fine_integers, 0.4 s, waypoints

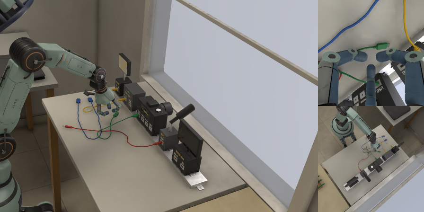R 491 187 49, 35 14 -93, 87 33 38, 20, tips 0 -16 135, 16 9 133, -16 9 133. Base. Camera 25 -1316 1071, 37 77 -53, 92 -37 10
49077,18693,4883,16356,23849,4689,1970,0,-1623,13467,1631,937,13269,-1599,933,13263,0,0,0

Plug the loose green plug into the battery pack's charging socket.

49066,18712,4869,16358,23843,4687,2141,0,2150,11172,1579,967,13305,-1582,935,13269,-14,-1,1
